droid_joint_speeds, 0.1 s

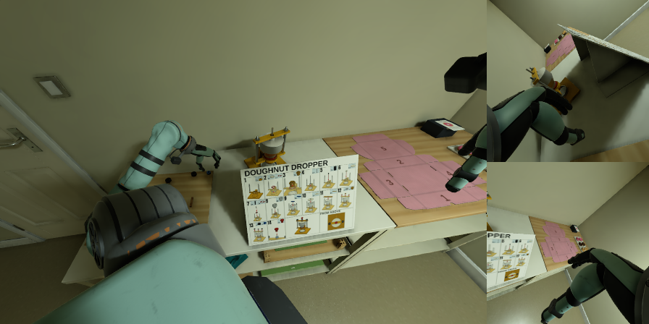R joints 137 46 -92 107 -110 92 -118, 405 10 482, 0 0 -100, 100 0 0, 81, tips 13 -10 103, 18 89 104, 3 90 105. L joints -28 42 52 120 113 -105 4, 227 519 204, -2 0 -100, -96 28 2, 39, tips 13 -14 104, 18 -65 105, 3 -65 105. Torso joints 320. Base. Head 52 41. Camera 70 69 654, 42 59 -69, 79 -61 -4

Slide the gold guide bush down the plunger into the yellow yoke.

[0.01, 0.00, 0.00, -0.01, 0.01, 0.01, -0.01, 0.00, 0.000, 0.000, 0.000, 0.000, 0.000, 0.000, 0.000, 0.000, 0.000, -0.41, -0.57, 0.39, -0.02, 0.29, -0.12, -0.73, 0.52, 0.000, 0.000, 0.000, 0.000, 0.000, 0.000, 0.000, 0.000, 0.000, -0.004, 0.000, 0.000, 0.00, 0.00, 0.00]
